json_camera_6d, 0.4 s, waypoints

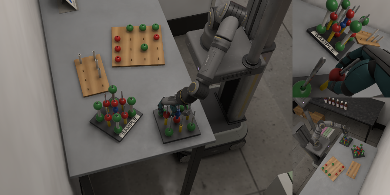R 85 70 1596, -8 69 72, -89 -37 26, 25, tips 13 20 104, 18 58 105, 4 58 105. Base. Camera 1484, 1 -54 -84
{"arm": {"position": [0.085, 0.070, 1.596], "rotation": [-0.446, 0.620, -0.645, -0.892, -0.370, 0.260], "gripper": 0.025, "thumb": [0.013, 0.020, 0.104], "index": [0.018, 0.058, 0.105], "middle": [0.004, 0.058, 0.105]}, "base": [0.000, 0.000, 0.000]}

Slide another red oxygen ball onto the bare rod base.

{"arm": {"position": [0.085, 0.073, 1.600], "rotation": [-0.446, 0.620, -0.646, -0.892, -0.370, 0.261], "gripper": 0.010, "thumb": [0.013, 0.029, 0.102], "index": [0.017, 0.054, 0.104], "middle": [0.004, 0.053, 0.104]}, "base": [0.000, 0.000, 0.000]}
